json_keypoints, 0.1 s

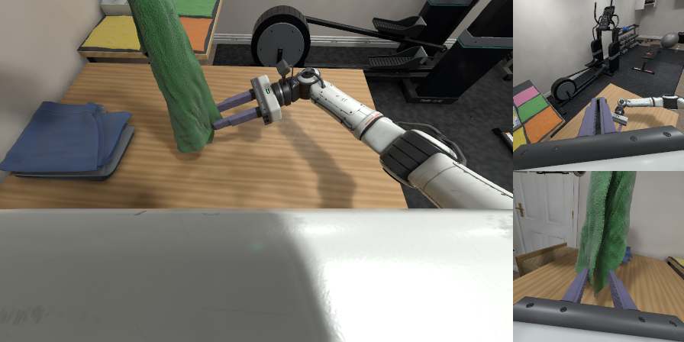R 504 109 924, -23 95 -22, 97 24 0, 46. L 493 154 1374, 59 -61 -53, -72 -69 0, 7. Base. Head 0 63. Camera 133 0 1324, 45 0 -89, 0 -100 0
{"right": {"points": [532.2, -4.9, 950.3, 471.8, 100.8, 923.7, 536.4, 116.7, 923.7]}, "left": {"points": [422.5, 227.3, 1437.4, 483.4, 144.3, 1374.2, 503.0, 163.2, 1374.2]}, "base": [0.0, 0.0, 0.000], "head": [-0.001, 1.099]}

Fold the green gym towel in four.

{"right": {"points": [531.2, -4.9, 950.3, 479.6, 102.9, 923.7, 526.6, 114.6, 923.7]}, "left": {"points": [422.3, 227.4, 1437.7, 483.4, 144.6, 1374.6, 502.5, 162.9, 1374.6]}, "head": [-0.001, 1.098]}
